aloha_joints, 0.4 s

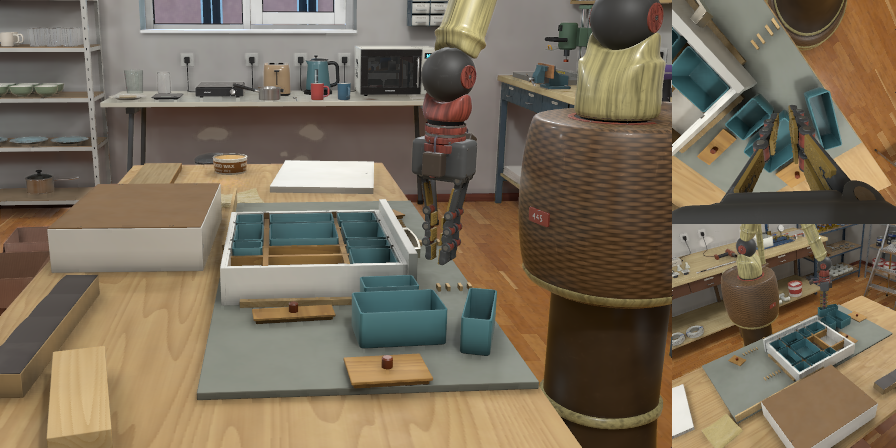R joints -18 20 42 94 -2 24 -15, 513 153 134, 1 -1 -100, -57 82 -1, 16. Torso joints 364. Base. Camera 1141 1201 509, -38 -89 -27, -92 39 0
[-0.311, 0.341, 0.741, 1.635, -0.027, 0.415, -0.269, 0.12, 0.364, 0.000, 0.000, 0.000]

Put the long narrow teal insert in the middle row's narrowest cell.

[-0.486, 0.379, 0.748, 1.609, 0.007, 0.396, -0.382, 0.12, 0.364, 0.000, 0.000, 0.000]
